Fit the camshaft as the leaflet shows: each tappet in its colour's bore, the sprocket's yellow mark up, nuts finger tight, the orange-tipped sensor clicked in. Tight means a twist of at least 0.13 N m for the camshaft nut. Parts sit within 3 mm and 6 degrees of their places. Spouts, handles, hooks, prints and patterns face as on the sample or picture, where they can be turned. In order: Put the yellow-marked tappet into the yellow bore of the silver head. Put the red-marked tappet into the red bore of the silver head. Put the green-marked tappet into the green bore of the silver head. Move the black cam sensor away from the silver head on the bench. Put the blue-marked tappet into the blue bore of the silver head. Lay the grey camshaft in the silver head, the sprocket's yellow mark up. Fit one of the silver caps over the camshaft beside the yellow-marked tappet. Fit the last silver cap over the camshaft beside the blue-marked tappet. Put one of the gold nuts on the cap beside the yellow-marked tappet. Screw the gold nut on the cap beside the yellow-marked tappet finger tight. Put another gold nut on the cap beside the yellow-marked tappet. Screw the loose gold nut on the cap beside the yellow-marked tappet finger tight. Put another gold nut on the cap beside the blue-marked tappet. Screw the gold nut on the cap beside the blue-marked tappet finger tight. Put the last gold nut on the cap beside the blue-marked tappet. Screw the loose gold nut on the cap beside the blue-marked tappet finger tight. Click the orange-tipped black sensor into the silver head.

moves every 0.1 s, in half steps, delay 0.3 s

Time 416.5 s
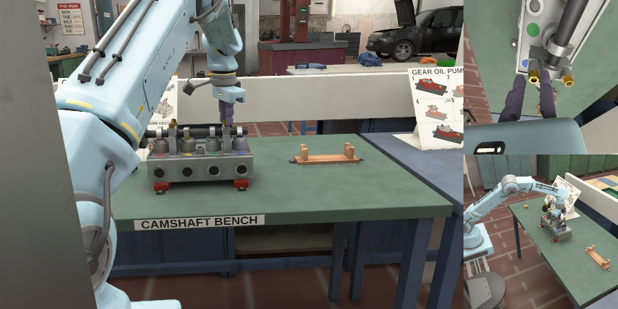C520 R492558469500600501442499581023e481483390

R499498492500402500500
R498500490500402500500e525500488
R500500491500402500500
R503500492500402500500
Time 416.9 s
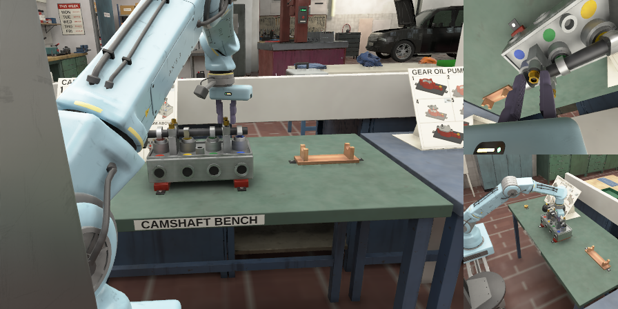C520 R491558468501600499402501520023e484484390

R505500491500402500500
R507500492500400500500
R508500494500402500500
R506500495500402500500
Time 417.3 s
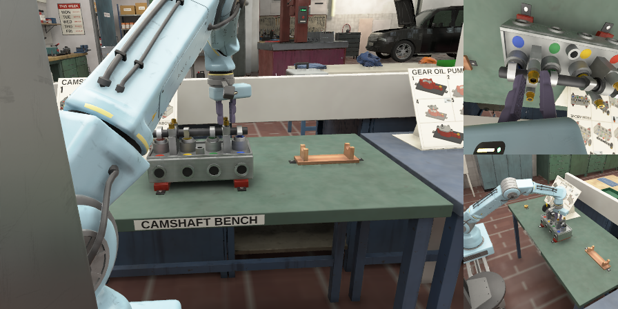C520 R491558466500600499414500448023e489484388

R507500497500402500500e526510495
R508502499500402500500
R512500501500402500500
R510500502498402501500
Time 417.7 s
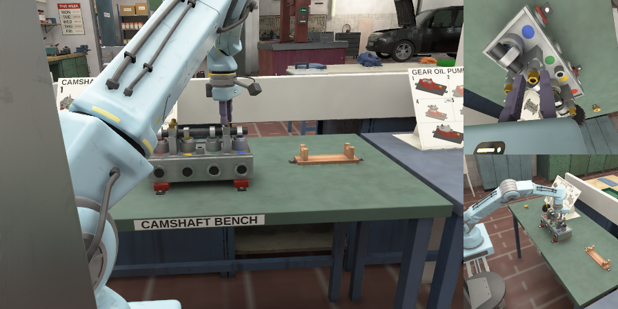C520 R493557464501600499473500404023e493485386

R508500503498402501500
R507500506500406500500
R504498505500440500500
R503502501500478500500
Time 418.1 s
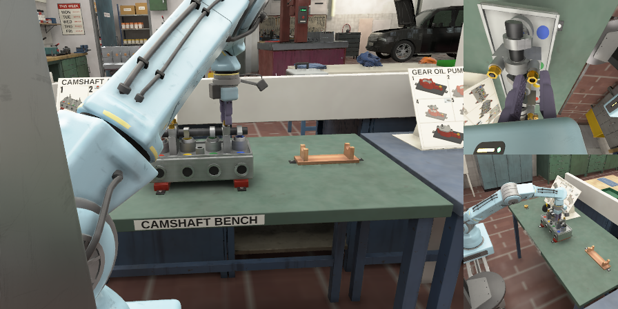C520 R495558464501600499545499411023e498488385

hold
hold
R495500504500500500483
R490500507500508500500e498508505
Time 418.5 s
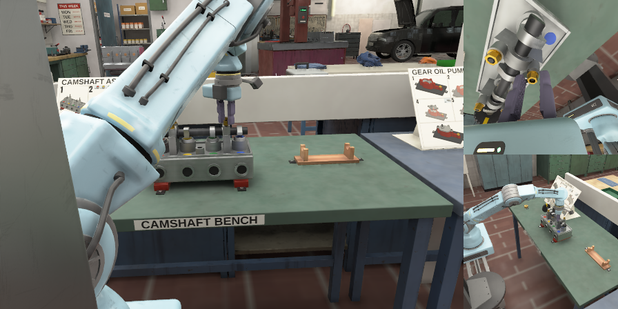C520 R496558465501600499575499433023e499489386

R491500504500542500500e497502503
R496500500500578500500e492494501
R497500499500594500500
R496500500500600500500
